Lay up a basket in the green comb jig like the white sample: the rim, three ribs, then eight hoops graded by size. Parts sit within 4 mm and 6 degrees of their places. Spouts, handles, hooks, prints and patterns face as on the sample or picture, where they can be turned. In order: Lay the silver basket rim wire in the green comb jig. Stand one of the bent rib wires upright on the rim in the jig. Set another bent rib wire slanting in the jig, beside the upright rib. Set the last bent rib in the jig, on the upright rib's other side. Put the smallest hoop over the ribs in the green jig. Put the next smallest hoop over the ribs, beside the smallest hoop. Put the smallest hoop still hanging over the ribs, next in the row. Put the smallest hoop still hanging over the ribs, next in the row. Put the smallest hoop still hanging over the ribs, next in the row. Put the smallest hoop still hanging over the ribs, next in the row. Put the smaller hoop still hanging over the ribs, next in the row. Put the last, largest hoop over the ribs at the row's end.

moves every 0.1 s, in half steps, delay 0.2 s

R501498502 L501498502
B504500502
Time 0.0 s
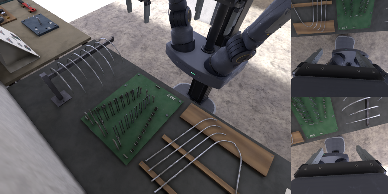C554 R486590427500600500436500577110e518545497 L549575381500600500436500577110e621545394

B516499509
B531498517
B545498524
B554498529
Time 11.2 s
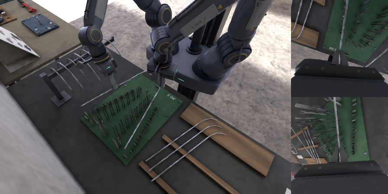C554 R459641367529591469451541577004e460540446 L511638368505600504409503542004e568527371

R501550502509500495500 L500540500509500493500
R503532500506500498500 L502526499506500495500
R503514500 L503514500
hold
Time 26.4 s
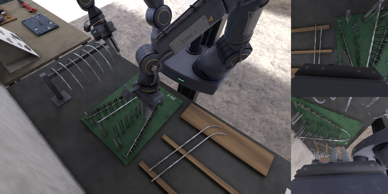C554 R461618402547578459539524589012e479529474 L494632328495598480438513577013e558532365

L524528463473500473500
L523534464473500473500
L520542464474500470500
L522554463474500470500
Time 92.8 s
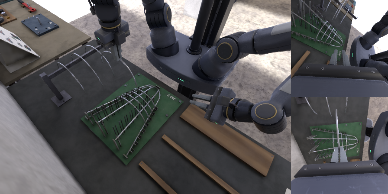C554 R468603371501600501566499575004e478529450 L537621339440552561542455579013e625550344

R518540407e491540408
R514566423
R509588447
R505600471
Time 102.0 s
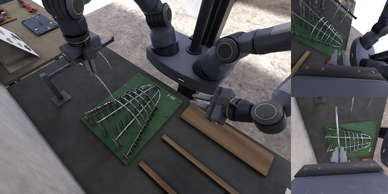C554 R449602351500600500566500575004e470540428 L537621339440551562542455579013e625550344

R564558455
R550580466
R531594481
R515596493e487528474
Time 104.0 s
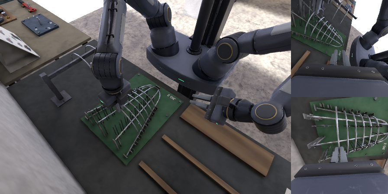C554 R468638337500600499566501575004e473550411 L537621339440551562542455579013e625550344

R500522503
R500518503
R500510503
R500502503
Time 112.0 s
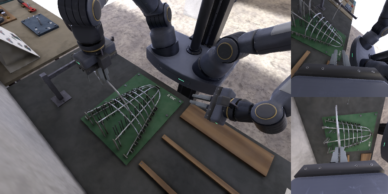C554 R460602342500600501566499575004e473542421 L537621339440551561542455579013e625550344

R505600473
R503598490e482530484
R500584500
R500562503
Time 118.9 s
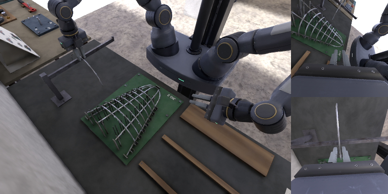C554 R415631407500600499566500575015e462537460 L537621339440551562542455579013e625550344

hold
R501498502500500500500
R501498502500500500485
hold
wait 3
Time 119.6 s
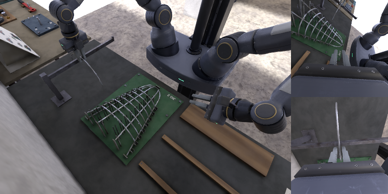C554 R415633407500600499566500575015e461538459 L537621339440551562542455579013e625550344

hold
R501496502
R501478502
R504456499
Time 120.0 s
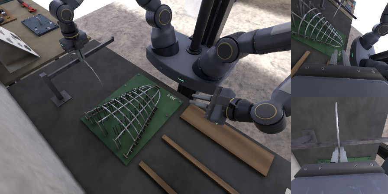C554 R415633407500600499566500575005e461538459 L537621339440551562542455579013e625550344

R512430493
R522414483
R537408469
R548416460
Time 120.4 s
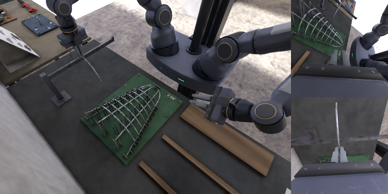C554 R415627407500600499566500575004e464536461 L537621339440551562542455579013e625550344

R555418450
R554426445
R552444431
R548462419e487510454
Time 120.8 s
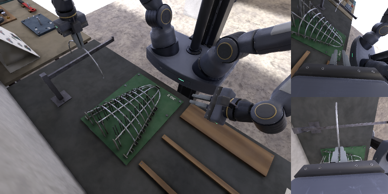C554 R425606398500600499566500575004e470532461 L537621339440551562542455579013e625550344

R547478407e480516439
R543492403
R541500404500500500500
R540500402
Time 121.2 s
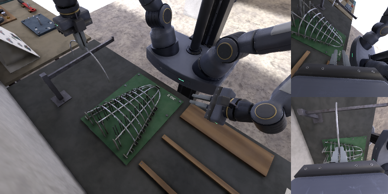C554 R434597384500600500566500575004e468534452 L537621339440551561542455579013e625550344

R540498405
R539498404
R539500404
R540506405
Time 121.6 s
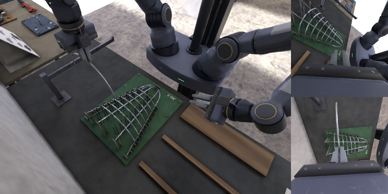C554 R443597362500600500566500575004e467539434 L537621339440551561542455579013e625550344

R540518405
R536536413
R528560429
R522580447
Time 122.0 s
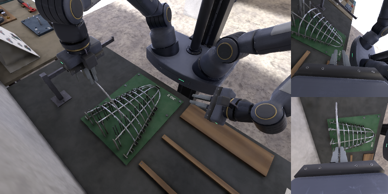C554 R452599338500600500566500575004e471548414 L537621339440551561542455579013e625550344

R511592471e490536475
R506596488e481528489
R500586500
R500568503
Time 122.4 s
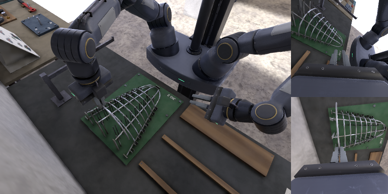C554 R457615326500600500566500575004e473558403 L538621339440551562542455579013e625550344

R498548504
R501530504
R501514504
hold
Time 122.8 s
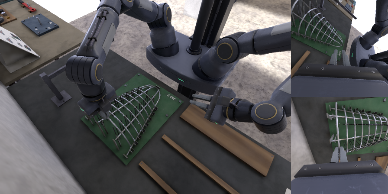C554 R457631325500600500566500575004e470561402 L537621339440551562542455579013e625550344

hold
hold
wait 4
R501506504497500500500
R501516504496500501500
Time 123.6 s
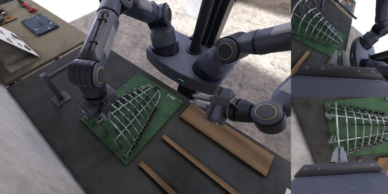C554 R457633325500600500566500575004e470561402 L537621339440551562542455579013e625550344

R500524503
R498524504
R500522503
R500518503
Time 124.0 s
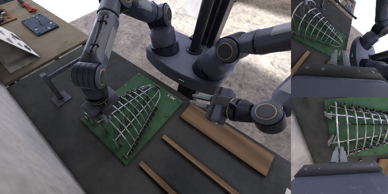C554 R457637325500600498566502575004e469561403 L537621339440551562542455579013e625550344

R500510503
hold
hold
hold
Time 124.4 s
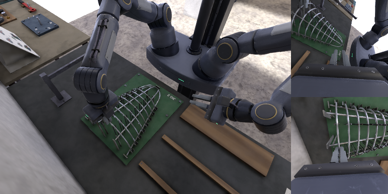C554 R457640325500600498566502575004e468562402 L537621339440551562542455579013e625550344

R500498503500500500512
hold
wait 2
R501488504
R499470506
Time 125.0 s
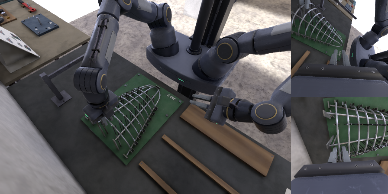C554 R457640325500600498566501575017e469563402 L537621339440551562542455579013e625550344

R496450514
R488436527
R476432547
R465448568
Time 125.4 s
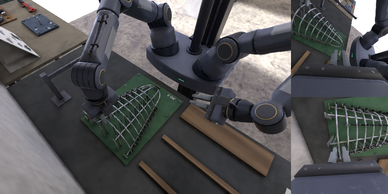C554 R457635326500600498566502575016e469560404 L537621339440551562542455579013e625550344

R456460583e471458573
R457468587
R455468586
R459472581
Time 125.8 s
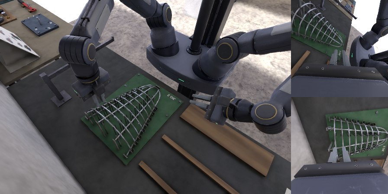C554 R451624337500600498566502575016e466551416 L537621339440551562543455579013e625550344

R462474575
R468478563
R476484547
R485490532
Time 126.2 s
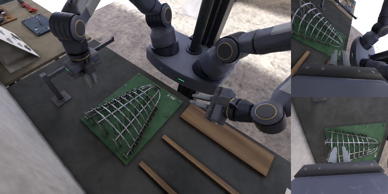C554 R441617356500600498566502575016e463543431 L537621339440551562542455579013e625550344

R492492519
R496496511
hold
hold
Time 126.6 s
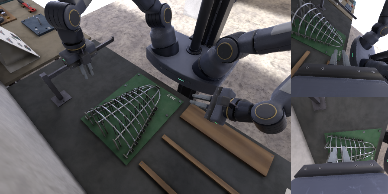C554 R437615363500600498566502575016e463541437 L537621339440551562542455579013e625550344

hold
hold
hold
hold
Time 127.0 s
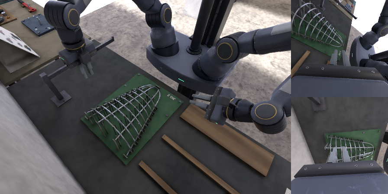C554 R437615363500600498566501575016e463541437 L537621339440551562542455579013e625550344

hold
hold
hold
hold
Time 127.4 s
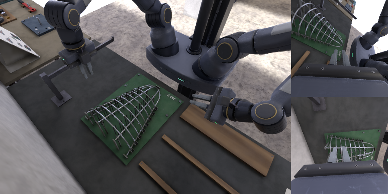C554 R437615363500600498566501575016e463541437 L537621339440551562542455579013e625550344

done
